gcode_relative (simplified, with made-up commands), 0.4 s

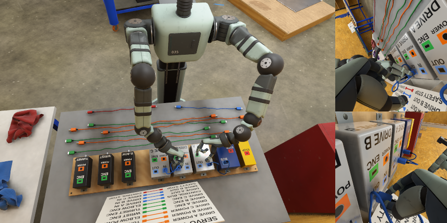R 618 -75 917, 73 2 -68, 0 100 3, 3, tips 10 30 103, 13 53 106, 6 38 52, -8 36 47. L 604 32 990, 65 -50 -57, 67 73 14, 21, tips 12 -16 104, 13 -62 105, 6 -37 62, -8 -34 55. Base. Camera 791 -182 1778, -48 10 -87, 13 99 4

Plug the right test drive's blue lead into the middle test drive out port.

T1 G91 G1 X0.6 Y-5.9 Z-7.6 A0.0 B0.0 C0.0 S0.0
T2 G91 G1 X0.0 Y0.0 Z0.0 A0.0 B0.0 C0.0 S20.5
